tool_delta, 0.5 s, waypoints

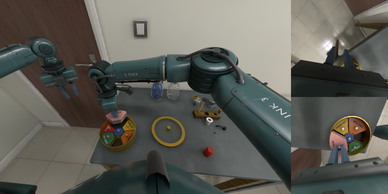R -138 369 294, 1 100 0, 25 0 -97, 11. L -349 316 366, 0 100 0, 85 0 53, 26. Base. Camera 1206, 0 67 74, 100 0 0

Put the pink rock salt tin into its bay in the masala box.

R497496519500500502490 L500500500 B500500500
